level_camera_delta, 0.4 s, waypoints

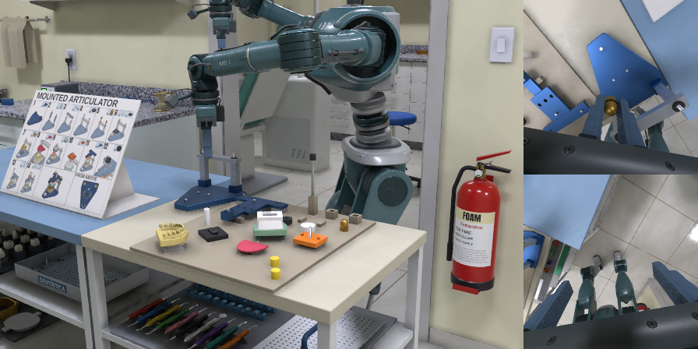R -122 140 1827, 0 100 0, -8 0 100, 110. L -140 338 1448, 1 100 -1, -10 1 99, 18. Base. Camera 1332, 0 26 96, 100 2 0

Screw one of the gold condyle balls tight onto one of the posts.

R500501500 L483484583501469500482 B500500500
